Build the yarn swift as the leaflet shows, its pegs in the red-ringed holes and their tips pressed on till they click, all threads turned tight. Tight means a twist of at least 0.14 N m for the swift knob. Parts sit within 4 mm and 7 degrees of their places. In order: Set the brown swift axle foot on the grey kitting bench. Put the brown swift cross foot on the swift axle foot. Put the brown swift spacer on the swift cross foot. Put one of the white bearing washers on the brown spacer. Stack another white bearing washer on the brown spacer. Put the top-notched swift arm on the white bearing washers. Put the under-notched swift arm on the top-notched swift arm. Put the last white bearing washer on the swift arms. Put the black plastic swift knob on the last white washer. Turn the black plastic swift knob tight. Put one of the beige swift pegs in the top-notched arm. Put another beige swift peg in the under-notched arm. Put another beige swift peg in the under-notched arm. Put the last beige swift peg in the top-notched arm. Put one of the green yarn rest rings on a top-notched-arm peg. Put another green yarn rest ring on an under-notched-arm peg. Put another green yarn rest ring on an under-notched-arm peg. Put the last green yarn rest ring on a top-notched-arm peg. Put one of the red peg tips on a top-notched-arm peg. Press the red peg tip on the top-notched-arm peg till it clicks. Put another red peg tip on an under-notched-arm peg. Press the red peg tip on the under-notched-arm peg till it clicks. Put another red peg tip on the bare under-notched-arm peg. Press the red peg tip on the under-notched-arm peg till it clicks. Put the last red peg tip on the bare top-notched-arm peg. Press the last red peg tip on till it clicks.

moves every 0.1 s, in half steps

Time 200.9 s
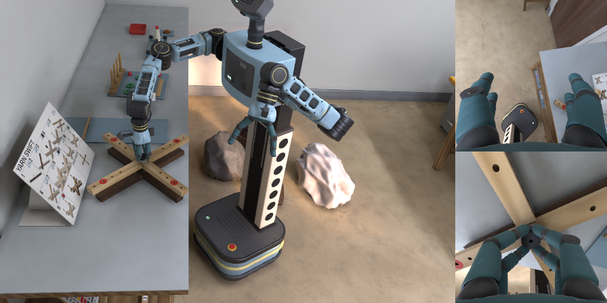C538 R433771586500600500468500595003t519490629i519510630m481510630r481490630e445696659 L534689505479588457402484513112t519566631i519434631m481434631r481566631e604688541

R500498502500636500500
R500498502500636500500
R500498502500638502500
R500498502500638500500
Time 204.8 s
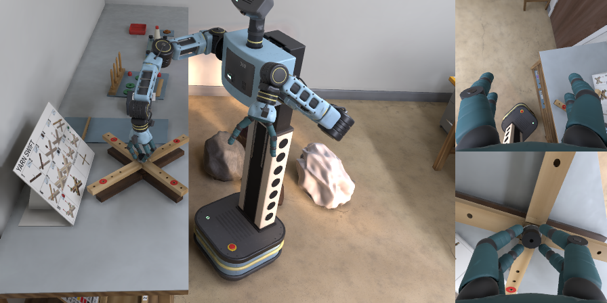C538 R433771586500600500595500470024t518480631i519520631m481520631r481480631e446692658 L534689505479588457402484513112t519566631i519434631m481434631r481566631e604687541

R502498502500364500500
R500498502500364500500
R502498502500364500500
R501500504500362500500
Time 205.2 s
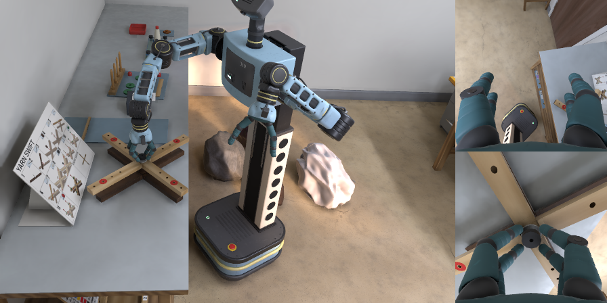C538 R433771586500600500589500546024t518480631i519520631m481520631r481480631e445693658 L534689505479588457402484513112t519566631i519434631m481434631r481566631e604687541

R501500504500362500500
R501498504498364500500
R500498502498364500500
R500498502500364500500
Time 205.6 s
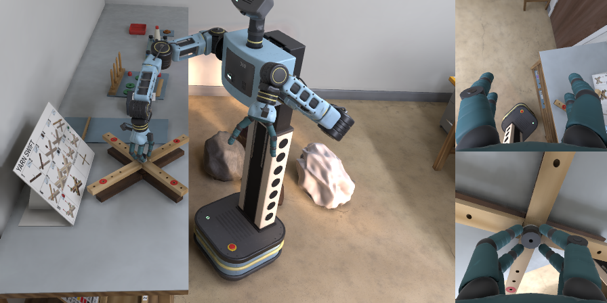C538 R433771586500600500530500595024t518480631i519520631m481520631r481480631e445695659 L534689505479588457402484513112t519566631i519434631m481434631r481566631e604687541

R502498502500364500500
R501500504500364500500
R501500504500364500500
R499498504500364500500
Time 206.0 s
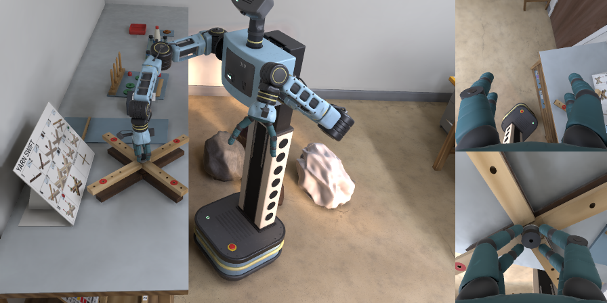C538 R433771586500600500454500589024t518480631i519520631m481520631r481480631e445696659 L534689505479588457402484513112t519566631i519434631m481434631r481566631e604687541

R500498502498364500500
R500498502498364500500
R501498504500364500500
R501498504500364500500
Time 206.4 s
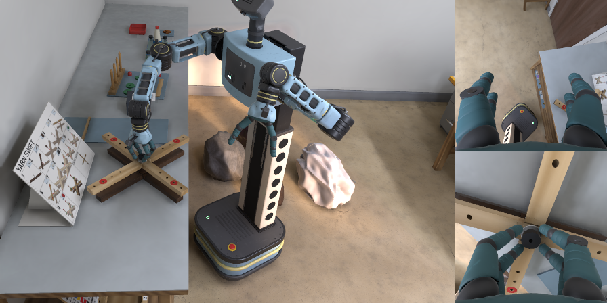C538 R433771586500600500405500531024t518480631i519520631m481520631r481480631e445696659 L534689505479588457402484513112t519566631i519434631m481434631r481566631e604687541

R501498504500364500500
R502500502500364500500
R502500502500362500500
R502500502500362500500
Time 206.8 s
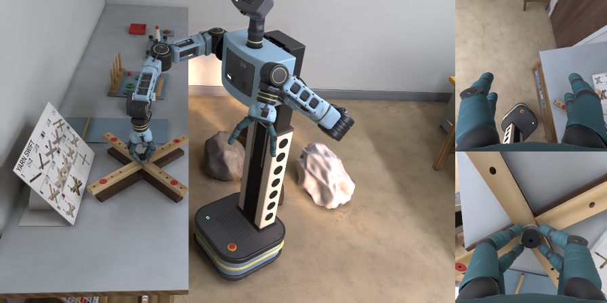C538 R433771586500600500411500455024t518480631i519520631m481520631r481480631e445697659 L534689505479588457402484513112t519566631i519434631m481434631r481566631e604687541

R499498504500368500500
R499498504500392500500
R501498504500422500500
R502498502500454500500
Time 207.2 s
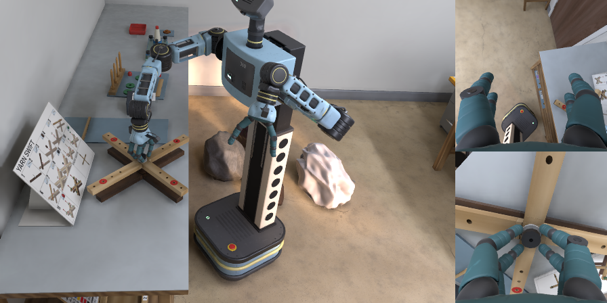C538 R433771586500600500457500410024t518480631i519520631m481520631r481480631e445698660 L534689505479588457402484513112t519566631i519434631m481434631r481566631e604687541

hold
hold
Rt500505500i500495500m500496500r500505500
hold
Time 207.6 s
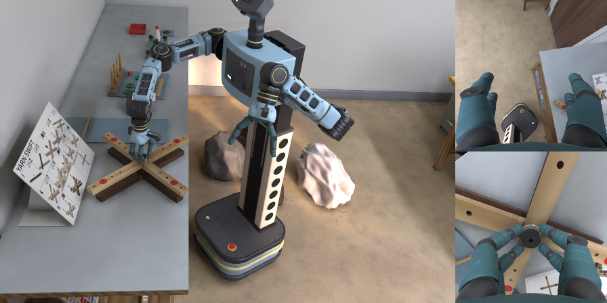C538 R433771586500600501466500406022t518481631i519520631m481520631r481480631e445698660 L534689505479588457402484513112t519566631i519434631m481434631r481566631e604687541

Rt500505500i500495500m500496500r500505500
Rt500505500i500495500m500496500r500505500
Rt500505500i500495500m500496500r500505500
Rt500505500i500495500m500496500r500505500
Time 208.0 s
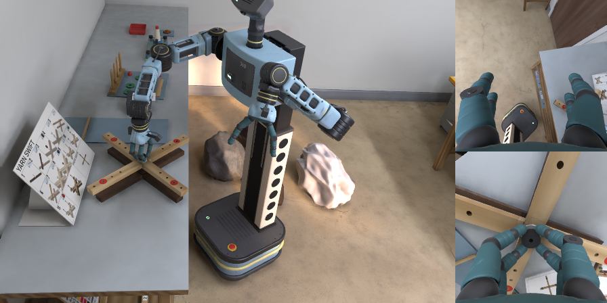C538 R433771586500600501466500406011t518487631i519514631m481515631r481486631e445698660 L534689505479588457402484513112t519566631i519434631m481434631r481566631e604687541

Rt500506500i500495500m500496500r500506500
Rt500506499i500500499m500495500r500500499
Rt500507499i500501499m500495500r500500499
Rm500494500
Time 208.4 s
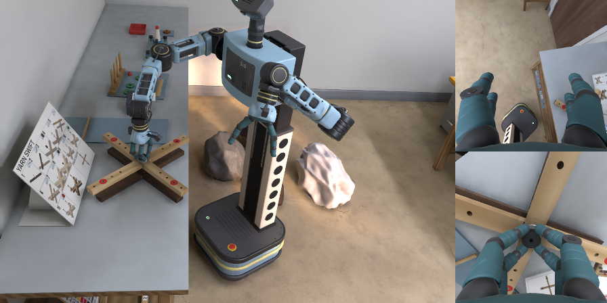C538 R434771586500600501466500406007t519490632i519514631m481512632r481487631e445698660 L534689505479588457402484513112t519566631i519434631m481434631r481566631e604687541

Rt500506499m500494500
Rm500493499
Rt499505498i500498499m500495498r500503499
Rt499508496i500493497m500490495r500508497
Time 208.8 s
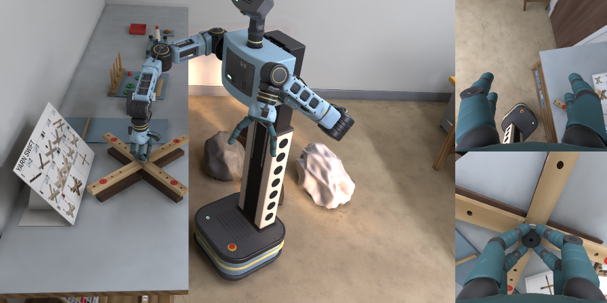C538 R433771586500600501466500406005t519492632i519513630m481511632r481488631e445698660 L534689505479588457402484513112t519566631i519434631m481434631r481566631e604687541

Rt499511495i500488496m500486493r500512495
Rt499511494i500487495m500485492r500513494
R500500502500502500500m500486493r500512495
R500500502500516500500t499510495
R502498502498534500500
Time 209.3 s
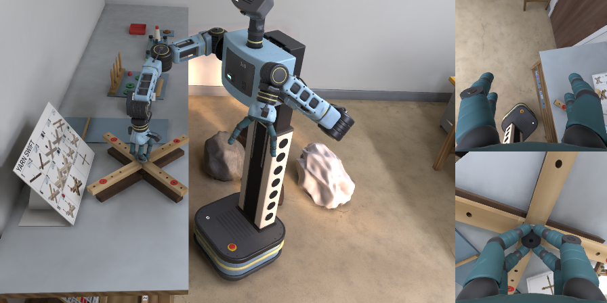C538 R433771586500600501461501408002t520493631i519511630m481509631r481490630e445698659 L534689505479588457402484513112t519566631i519434631m481434631r481566631e604687541

R501498504498570500500e499492496
R499498504500602500500t499509497i500492497m500488495r500509497
R500498502500622500500t499507497i500494497m500490496r500507497
R502498502500632500500t499508497i500492497m500489495r500508497
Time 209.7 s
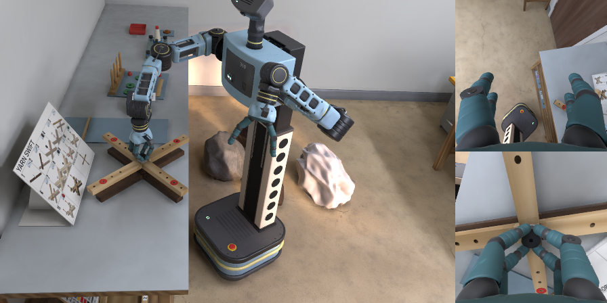C538 R433771586500600501418500442002t520492631i519511630m481509631r481490630e445697659 L534689505479588457402484513112t519566631i519434631m481434631r481566631e604688541

R500500502500634500500t499509496i500491497m500488495r500510496
R499500504500636500500t499510495i500490496m500486494r500511495
R499500504500636500500
R500500502500636500500
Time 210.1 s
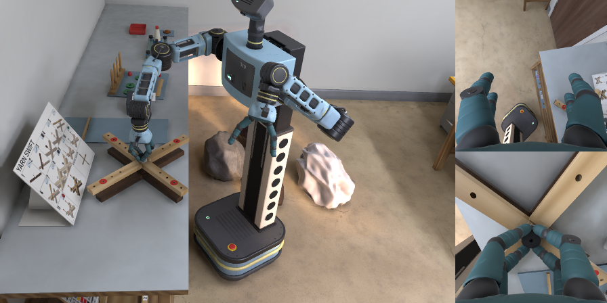C538 R433771586501600501401500516001t520493631i519511630m481509631r481490630e445696659 L534689505479588457402484513112t519566631i519434631m481434631r481566631e604688541

R500498502500636502500
R502498502500638502500
R500500502500638502500
R500500502498636500500
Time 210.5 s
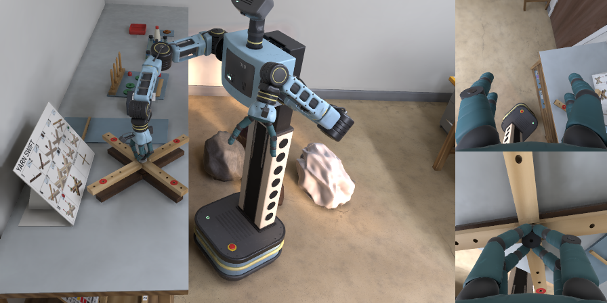C538 R433771586500600500442500581001t520493631i519511630m481509631r481490630e445696659 L534689505479588457402484513112t519566631i519434631m481434631r481566631e604688541

R500500502498636500500
R499500504500636500500e503492495
R499500504500636500500
R501500504500636500500
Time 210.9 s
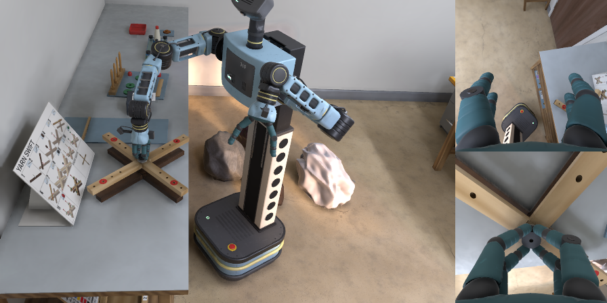C538 R433771586500600500516500599001t520493631i519511630m481509631r481490630e445695659 L534689505479588457402484513112t519566631i519434631m481434631r481566631e604688541

R502498502500636500500
R501500504500636500500
R501500504500636500500
R501500504500636500500
